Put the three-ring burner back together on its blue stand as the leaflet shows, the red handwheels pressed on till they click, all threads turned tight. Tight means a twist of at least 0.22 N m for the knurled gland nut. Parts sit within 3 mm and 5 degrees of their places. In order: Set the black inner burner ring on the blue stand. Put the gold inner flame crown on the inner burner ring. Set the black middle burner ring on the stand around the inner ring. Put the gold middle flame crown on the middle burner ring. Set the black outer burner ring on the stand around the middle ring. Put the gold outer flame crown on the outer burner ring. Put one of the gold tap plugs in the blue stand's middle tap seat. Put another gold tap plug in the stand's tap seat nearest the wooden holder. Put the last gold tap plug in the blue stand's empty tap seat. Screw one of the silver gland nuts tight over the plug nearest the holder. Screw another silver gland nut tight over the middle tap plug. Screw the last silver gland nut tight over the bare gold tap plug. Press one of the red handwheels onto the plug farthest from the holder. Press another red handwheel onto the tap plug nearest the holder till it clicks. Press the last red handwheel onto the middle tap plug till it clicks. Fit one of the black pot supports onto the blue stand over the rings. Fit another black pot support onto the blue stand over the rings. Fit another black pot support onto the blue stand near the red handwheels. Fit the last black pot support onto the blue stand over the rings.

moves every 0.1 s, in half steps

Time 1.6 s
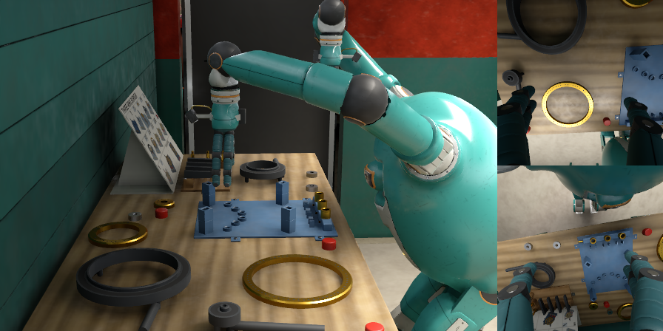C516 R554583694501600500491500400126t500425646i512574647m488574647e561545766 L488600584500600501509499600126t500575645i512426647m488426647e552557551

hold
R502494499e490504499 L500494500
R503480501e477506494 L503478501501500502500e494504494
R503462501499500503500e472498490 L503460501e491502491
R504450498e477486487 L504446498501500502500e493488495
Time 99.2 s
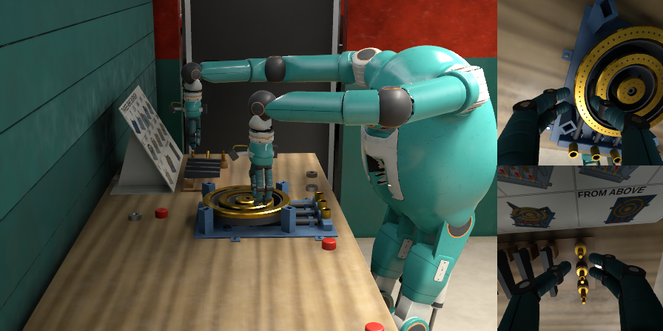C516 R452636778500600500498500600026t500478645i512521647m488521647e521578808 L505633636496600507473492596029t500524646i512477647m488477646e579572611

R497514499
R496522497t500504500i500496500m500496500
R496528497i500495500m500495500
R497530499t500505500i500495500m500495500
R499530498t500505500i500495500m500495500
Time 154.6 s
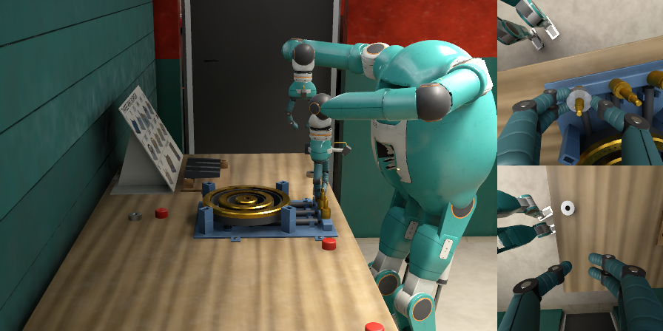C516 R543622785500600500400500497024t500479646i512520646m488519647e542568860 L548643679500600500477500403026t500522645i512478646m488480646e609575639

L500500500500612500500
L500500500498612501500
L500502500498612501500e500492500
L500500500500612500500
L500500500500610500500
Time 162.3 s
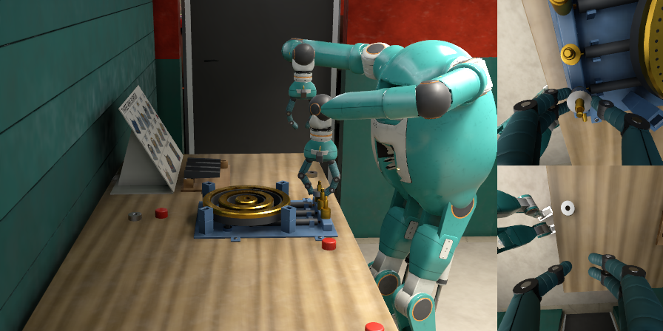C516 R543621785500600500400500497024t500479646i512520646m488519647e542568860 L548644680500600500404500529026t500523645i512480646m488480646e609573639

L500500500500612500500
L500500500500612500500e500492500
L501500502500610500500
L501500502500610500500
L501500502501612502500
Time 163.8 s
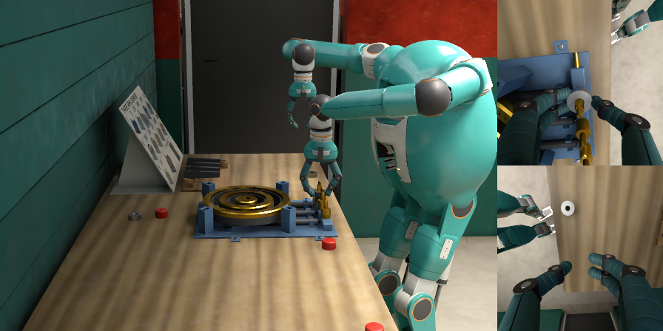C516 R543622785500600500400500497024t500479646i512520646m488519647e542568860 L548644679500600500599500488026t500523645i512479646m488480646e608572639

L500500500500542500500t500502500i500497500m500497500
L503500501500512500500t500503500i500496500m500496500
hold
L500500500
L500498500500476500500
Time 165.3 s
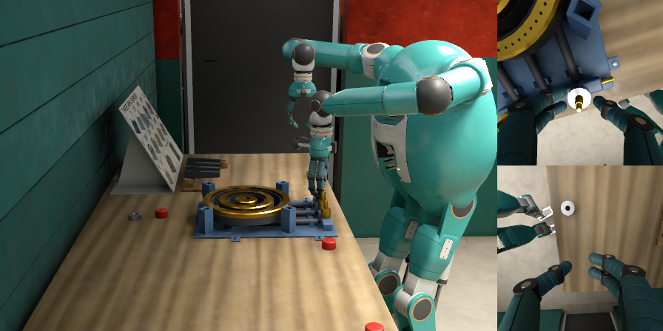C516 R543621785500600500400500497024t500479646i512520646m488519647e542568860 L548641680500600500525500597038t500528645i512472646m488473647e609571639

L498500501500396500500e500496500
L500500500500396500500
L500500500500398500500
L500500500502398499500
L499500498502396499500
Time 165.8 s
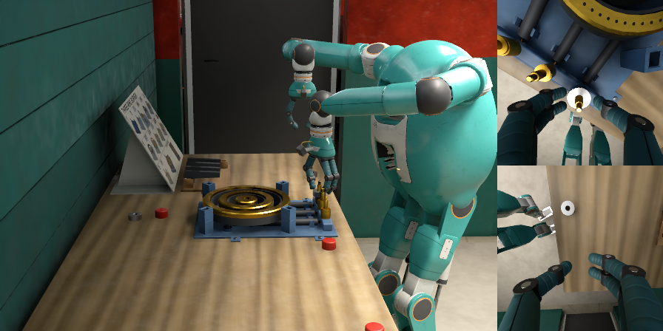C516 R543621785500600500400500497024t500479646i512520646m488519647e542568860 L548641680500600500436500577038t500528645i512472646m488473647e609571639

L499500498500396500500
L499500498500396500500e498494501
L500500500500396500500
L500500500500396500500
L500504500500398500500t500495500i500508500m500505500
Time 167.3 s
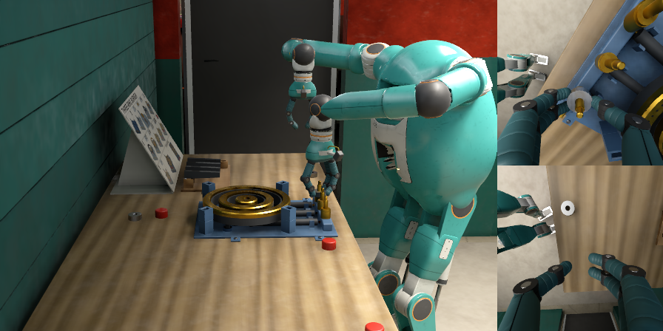C516 R543621785500600500400500497024t500479646i512520646m488519647e542568860 L548644680499600500413499451026t500523645i512479646m488480646e609573639

L500500500500600500500e498492501
L500500500500610500500i500513496m500512496
L500500500500610500500
L500500500500610500500
L500500500500612500500
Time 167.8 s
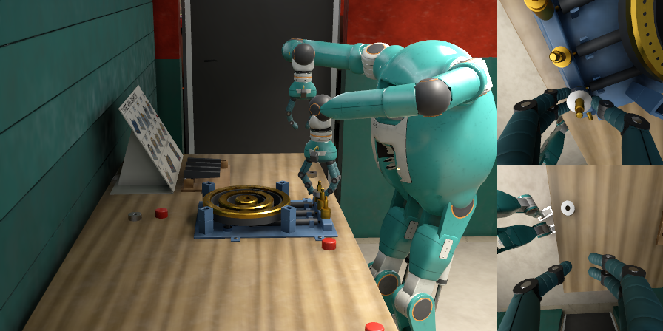C516 R543622785500600500400500497024t500479646i512520646m488519647e542568860 L548644680500600500412500547026t500523645i512479646m488480646e608572639

L500500500500612500500
L501500502501612502500
L501500502501612502500
L500500500498596501500
L500500500498566501500
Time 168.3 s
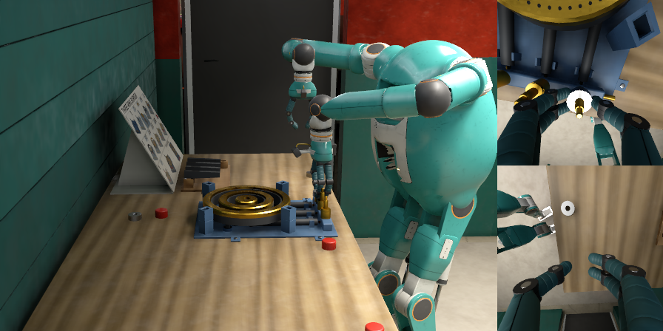C516 R543621785500600500400500497024t500479646i512520646m488519647e542568860 L548644680500600500486500599026t500523645i512479646m488480646e608573639

L500500500500546500500
L500500500502538499500
L498500501500538500500t500482493i500515495m500513496e498492501
L499500503500538500500t500480492i500517494m500515495
L501500502500538500500t500478491i500518493m500516494
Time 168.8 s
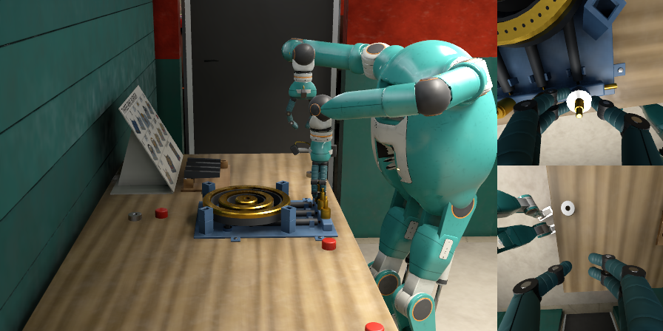C516 R543622785500600500400500497024t500479646i512520646m488519647e542568860 L548644680500600500521500598026t500522645i512479646m488480646e608572639

L500500500500538500500
L500500500500534500500i500519493
L498500501500524500500
L500500500500498500500
hold
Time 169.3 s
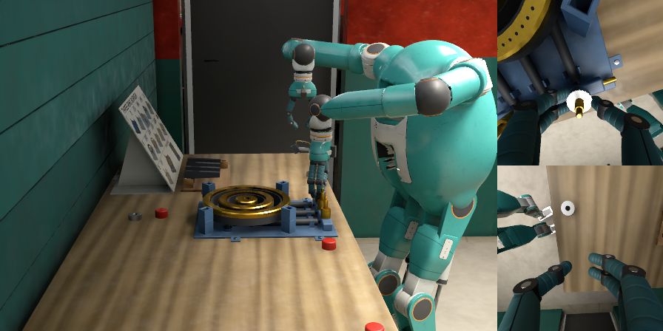C516 R543621785500600500400500497024t500479646i512520646m488519647e542568860 L548644680500600500537500593026t500522645i512479646m488480646e608572639

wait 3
Lt500481493i500516495m500514496
Lt500492497i500507498m500506498
Lt500501500i500499500m500499500
Lt500502500i500498500m500498500
Lt500503500i500497500m500497500
Lt500503500i500497500m500497500
hold
R500500500500498500500t500493500i500507500m500508500 L500498500i500498500m500497500
R501502497500494500500t500486500i500514500m500515500 L500496500t500501500i500498500
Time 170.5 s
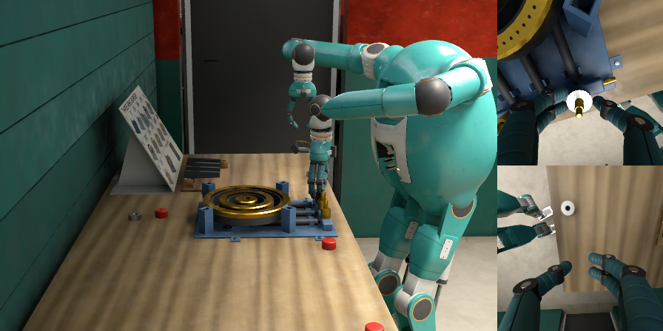C516 R543622785500600500400500497024t500479646i512520646m488520647e542568860 L548644680500600500535500594035t500527645i512475646m488475646e608572639

R502506495500480500500m500513500 L500486500m500498500
R503512489500462500500 L500472500t500501500
R507516483500442500500 L500454500i500499500
R508520477500424500500 L499438498
R508524473501414502500 L499434498
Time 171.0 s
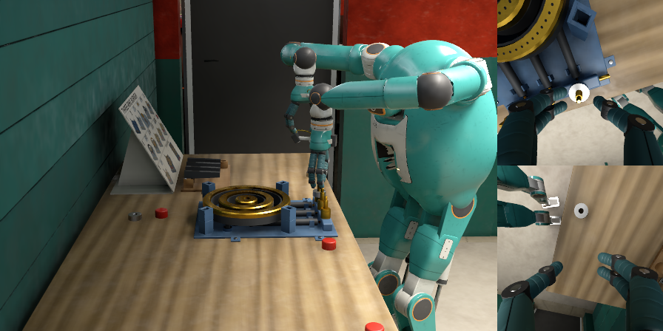C516 R545625782500600500410500456051t500465646i512534647m488534647e539571856 L548634680500600500535500594038t500528645i512473646m488473646e609567638

R510526472501410502500 L500442500
R510524472500408500500 L500456500
R508524473500408500500 L500472500
R507526471501408502500 L500488500
R507526471501408502500
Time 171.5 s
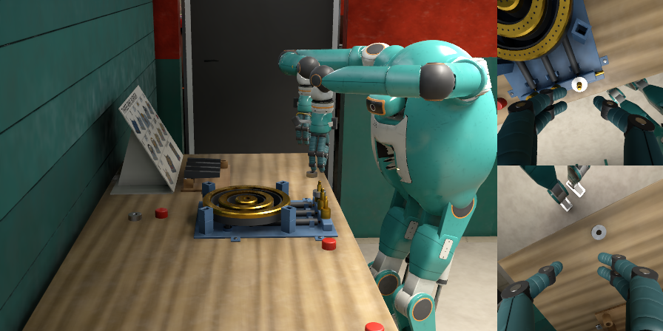C516 R547631775500600500465500406052t500465646i512534647m488534647e536578848 L548625680500600500536500593038t500528645i512473647m488473646e610563639

R510524472500408500500
R510524472500408500500
R508524473501408502500
R508524473501408502500
R508524473500410500500
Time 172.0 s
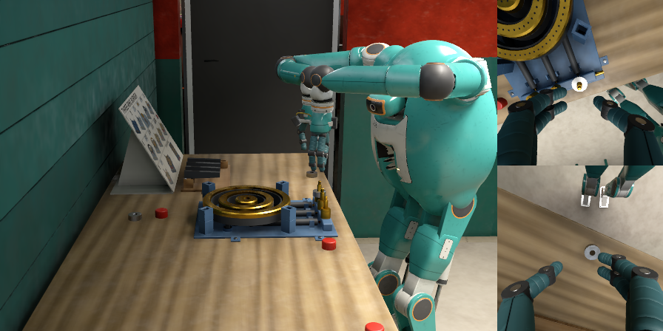C516 R549638767500600500555500416052t500465646i512534647m488534647e533582840 L548624680500600500535500593038t500528645i512473647m488473646e610563639

R508526473500412500500
R507526476500422500500e495506473
R507524483500438500500
R505518488500458500500
R503512494500478500500
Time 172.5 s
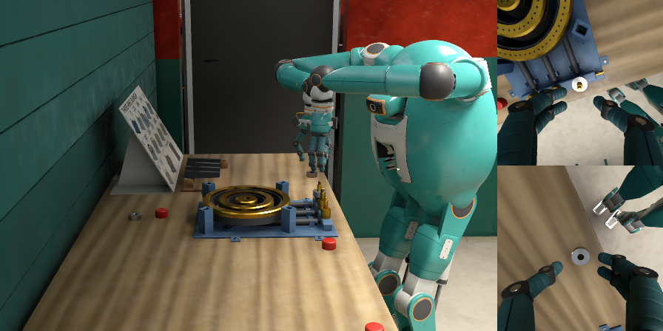C516 R551644762500600500593500462052t500465646i512534647m488534647e532585834 L548624680500600500535500593038t500528645i512473647m488473646e610563639

R501506497
hold
hold
hold
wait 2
R500504500
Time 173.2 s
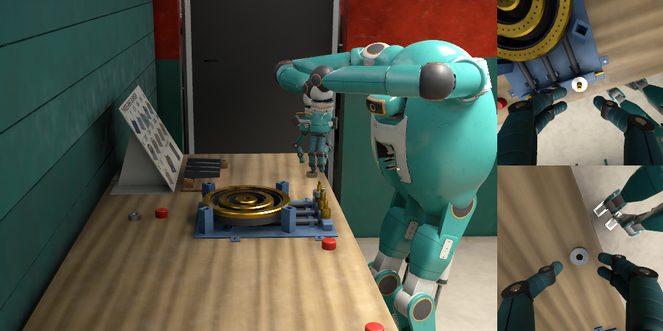C516 R551645761500600500595500468052t500465646i512534647m488534647e532585833 L548624680500600500535500593038t500528645i512473647m488473646e610563639

R500508500
R499514498
R499522498
R499528498
R500530500t500505500i500496500m500496500
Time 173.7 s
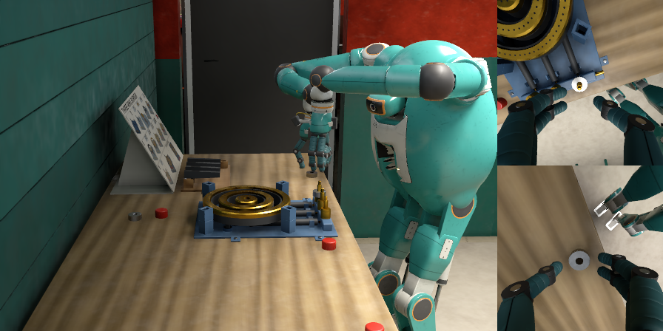C516 R551651761500600500595500468052t500465646i512534647m488534647e532588833 L548624680500600500535500593038t500528645i512473647m488473646e610563639

R498530501t500512500i500488500m500488500
R500528500t500512500i500488500m500488500
R500518500t500511500i500488500m500488500
R500508500t500500499i500495500m500494500
R500504500t500501500i500499500m500499500
R500504500502500499500t500511497i500494498m500493498
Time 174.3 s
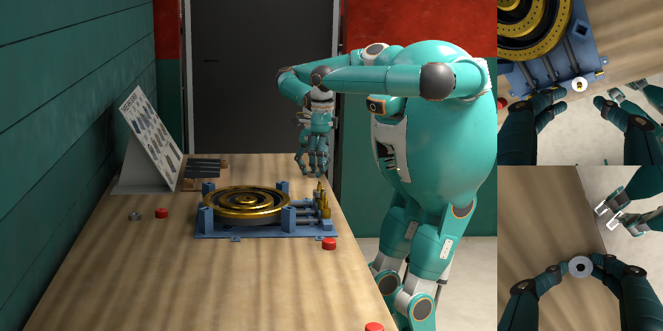C516 R551655761500600500595500468030t500475646i512522647m488522647e533591833 L548624680500600500535500593038t500528645i512473647m488473646e610562639

Rt500521493i500488496m500487496 L497500499
Rt500526489i500483494m500481493
Ri500482494
Ri500481493m500480493
Rt500523490
R498502501501500502500
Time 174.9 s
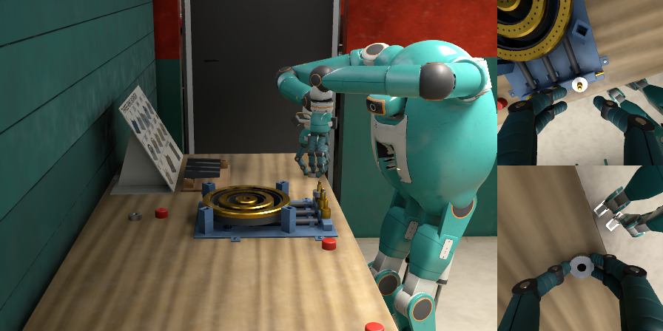C516 R551656761501600500595499468026t500479645i512521646m488522647e533591833 L548624680500600500535500593038t500528645i512473647m488473646e610563639

hold
hold
R498498501
R498490501 L500500500
R500470500
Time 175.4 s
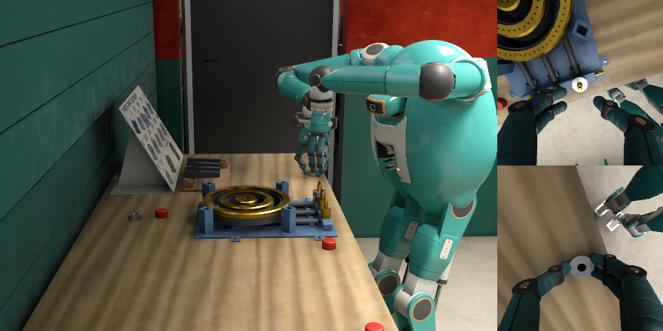C516 R551654761500600501595500468026t500479645i512521646m488522647e533591833 L548624680500600500535500593038t500528645i512473647m488473646e610563639

R502450499
R500430500
R500418500
R500410500
R500412500
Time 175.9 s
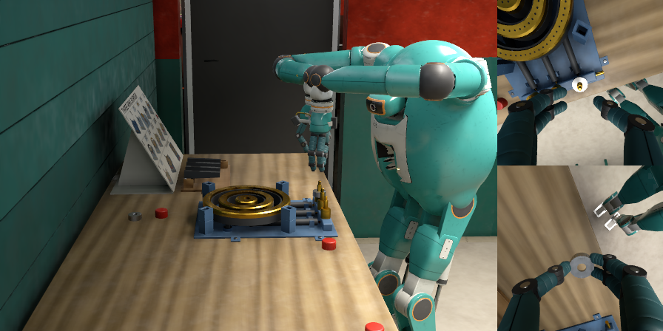C516 R551634761500600500595500468026t500479645i512521646m488522647e531580832 L548624680500600500535500593038t500528645i512473647m488473646e610562639

R500424500
R502440499
R500460500
R500480500
R498494501
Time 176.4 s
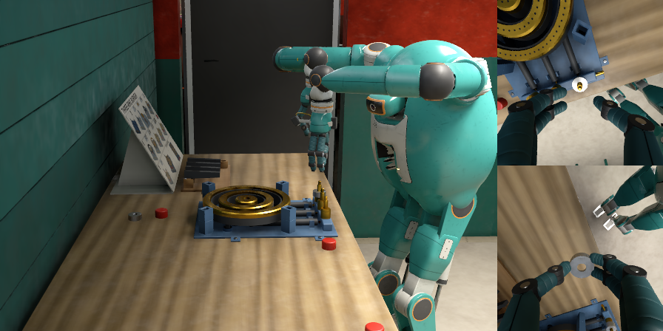C516 R551622761500600501595500468026t500479645i512521646m488522647e531572832 L548624680500600500535500593038t500528645i512473647m488473646e610563639

hold
hold
hold
B501500502
B504499510
B508499520
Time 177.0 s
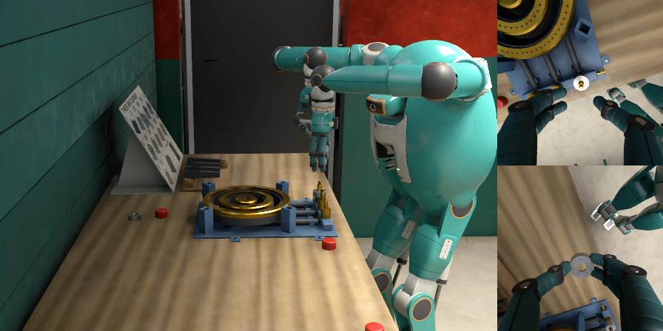C516 R550622759500600501595500470026t500479645i512521646m488522647e529572831 L549624678500600500534500594038t500528645i512473647m488473646e610563638

R499500498 B513499531
B517498541
B521498551
B524498559
B527497566
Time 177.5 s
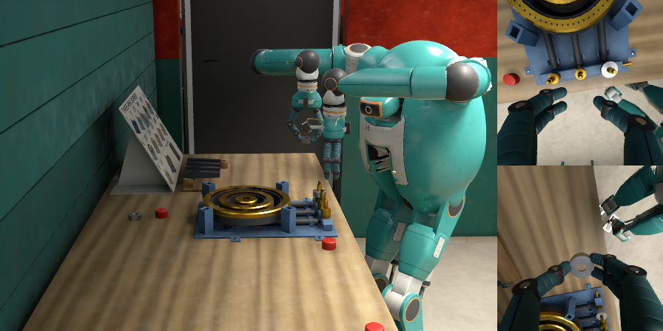C516 R542622740500600501599500487026t500479645i512521646m488522647e511572809 L556624660500600500516500599038t500528645i512473647m488473646e622563632

B530497572
B532497576
B532498579
B533498581
B533498581
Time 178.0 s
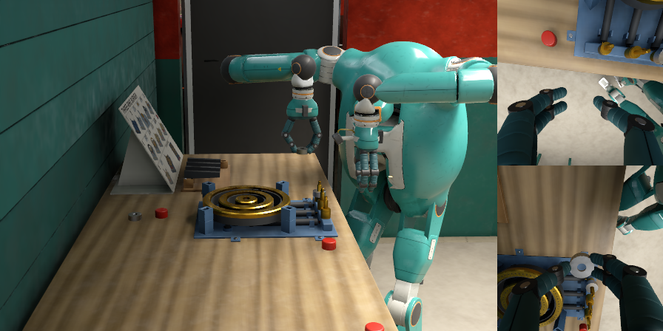C516 R537622710500600501599500513026t500479645i512521646m488522647e488572765 L571624637500600500490500600038t500528645i512473647m488473646e644563627

B532498578
B531498575
B529497571
B527497565
B524498558
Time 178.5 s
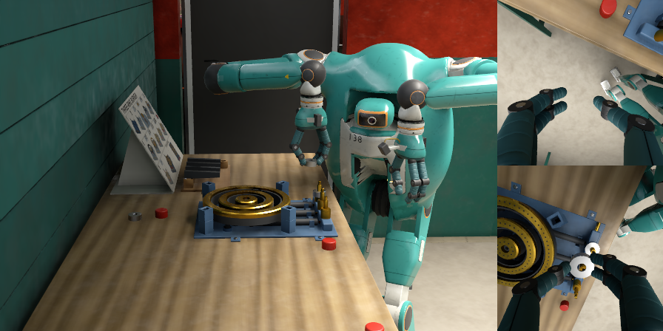C516 R541622677500600501591500542026t500479645i512521646m488522647e478572718 L594624616500600500462500592038t500528645i512473647m488473646e666563628

B520498550
B516498541
B512499531
B508499520
B504499509
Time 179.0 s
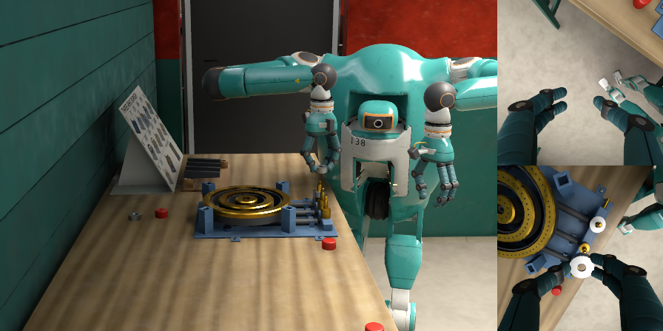C516 R546622663499600501585500552026t500479645i512521646m488522647e478572694 L606624610500600500451500587038t500528645i512473647m488473646e677563631

hold
R499500503499500498500
hold
hold
hold
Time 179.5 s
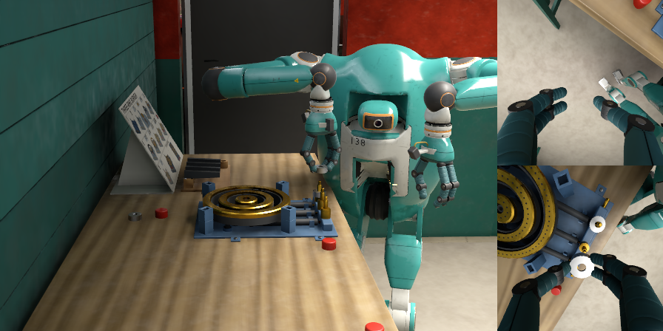C516 R545622664500600500585500552026t500479645i512521646m488522647e478572694 L606624610500600500451500587038t500528645i512473647m488473646e677563631

R500504500500498500500
R501508502500494500500
R505520504500486500500
R506532506500480500500
R506536506500480500500
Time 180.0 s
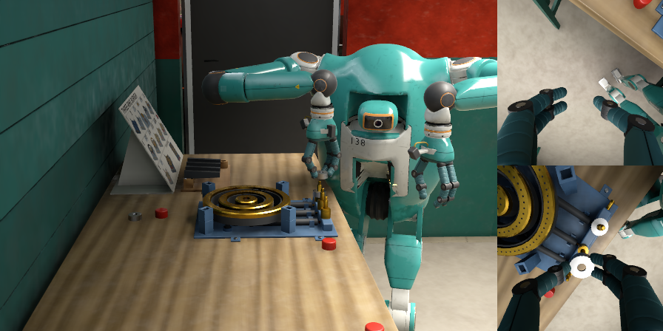C516 R546627665500600500579500561026t500479645i512521646m488522647e478575694 L606624610500600500451500587038t500528645i512473647m488473646e677563631

R505532504498484501500
R504522503498490501500
hold
R500502500
hold
Rt500522491m500480492
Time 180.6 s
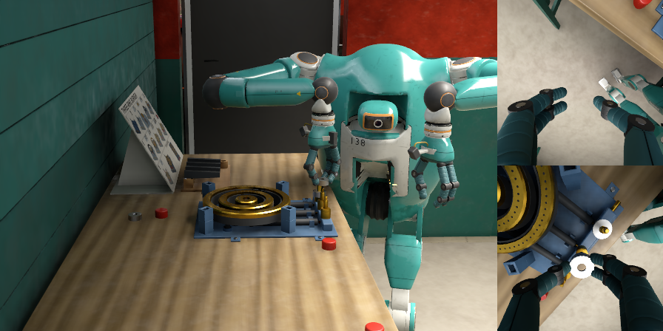C516 R547631665500600500575500566026t500479645i512521646m488522647e478578693 L606624610500600500451500587038t500528645i512473647m488473646e677563631

hold
hold
R500500500
R502502499502500499500
R501504497
R503508496504500498500
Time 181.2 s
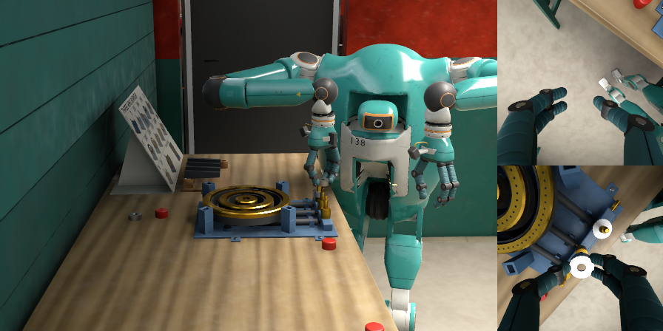C516 R547632665500600500575500566026t500479645i512521646m488522646e478578693 L606624610500600500451500587038t500528645i512473647m488473646e677563631

R503510496504500498500
R504512498504500498500
R502510499
R500510500
R500512500
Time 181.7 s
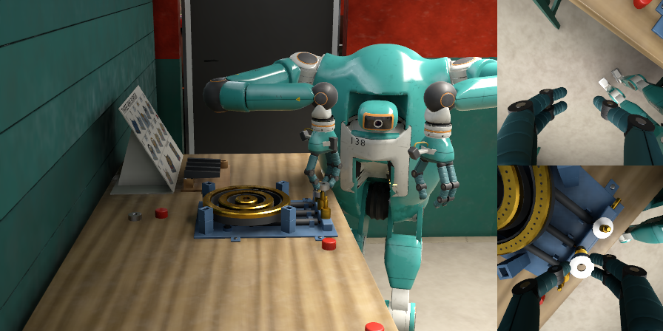C516 R547634664501600503575497566026t500479645i512521646m488522646e478580693 L606624610500600500451500587038t500528645i512473647m488473646e677563631

R500512500
R500512500
R500512500
R500512500
R500510500
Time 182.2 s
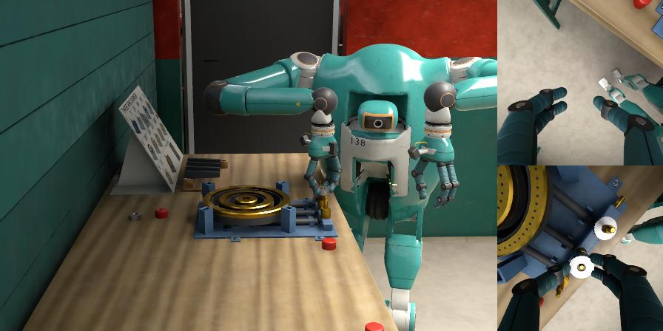C516 R547638664501600503575497566026t500479645i512521646m488522646e479582693 L606624610500600500451500587038t500528645i512473647m488473646e677563631

R500510500
R500512500
R500512500
R500512500
R500510500
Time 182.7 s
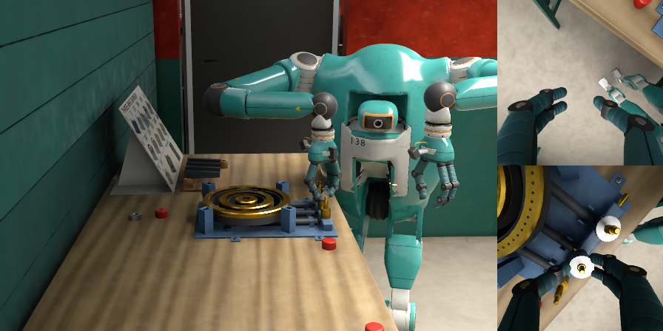C516 R547641664501600503575497566026t500479645i512521646m488522646e479584694 L606624610500600500451500587038t500528645i512473647m488473646e677563631

R500510500
R500512500
R500512500
R500512500
R499510498
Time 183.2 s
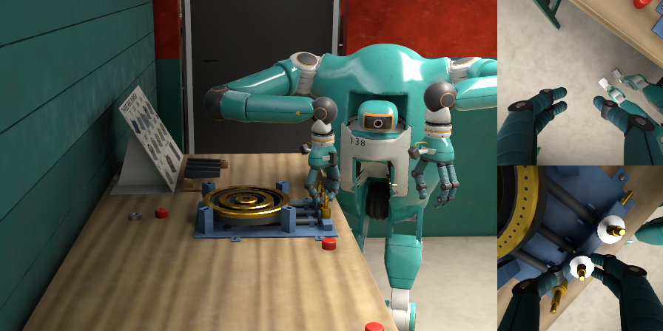C516 R548644664502600503575497566026t500479645i512521646m488522646e479586694 L606624610500600500451500587038t500528645i512473647m488473646e677563631

R500500500
hold
hold
hold
hold
hold
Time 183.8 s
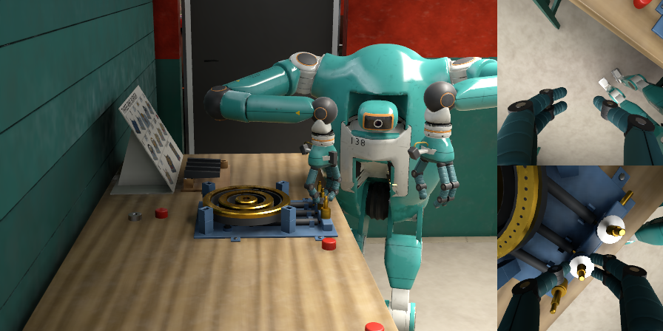C516 R548644664501600502575497566026t500479645i512521646m488522646e479586694 L606624610500600500451500587038t500528645i512473647m488473646e677563631

R500500500498544501500
R503500501497586504500
R503500501497604504500
R502500499498606501500
R502500499499608498500
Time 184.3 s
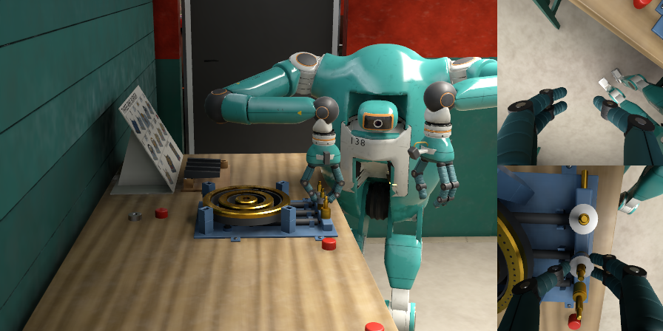C516 R548644665500600501600500503026t500479645i512521646m488521646e479588694 L606624610500600500451500587038t500528645i512473647m488473646e677563631

R502500499499608498500
R502500499499606498500
R502500499500606500500
R502500499500606500500
R501500497499606498500
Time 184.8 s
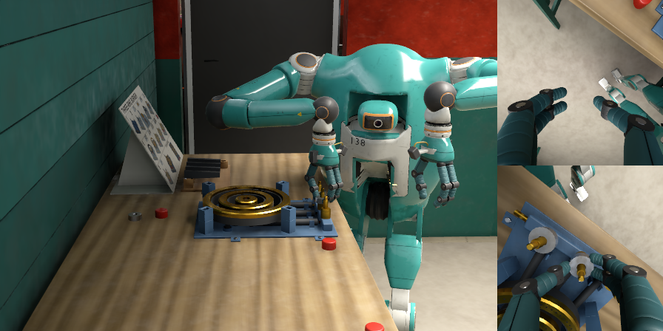C516 R548644665500600500558500419026t500478645i512521646m488521646e480593695 L606624610500600500451500587038t500528645i512473647m488473646e677563631

R501500497499606498500
R501500497499608498500
R501500497500608500500e503508501
R501500497500606500500e498486496
R501500497500606500500
